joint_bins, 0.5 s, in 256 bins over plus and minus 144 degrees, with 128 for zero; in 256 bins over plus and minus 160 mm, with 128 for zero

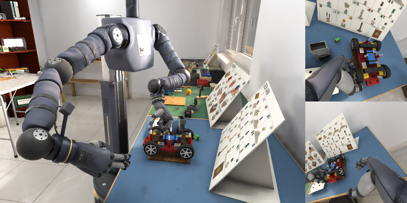R joints 10 72 -22 39 145 -90 -28, 372 -578 868, -14 89 -44, 97 2 -26, 69, tips 15 4 124, 24 88 126, 6 88 125, -10 40 66, -22 39 59. L joints 43 -11 -89 86 12 -69 148, 366 -301 809, -4 -82 -57, -81 -31 50, 32, tips 14 -15 124, 15 -78 125, 6 -45 63, -10 -43 56, -22 -42 50. Torso joints 680. Base. Camera 734 -988 1216, -47 82 -33, 87 49 0

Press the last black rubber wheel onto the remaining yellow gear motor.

129 128 128 127 127 127 128 184 128 128 128 128 128 128 128 128 128 128 128 128 128 128 128 128 127 128 126 128 129 128 45 130 129 129 128 127 129 128 128 128 128 128 128 128 128 128 128 128 128 128
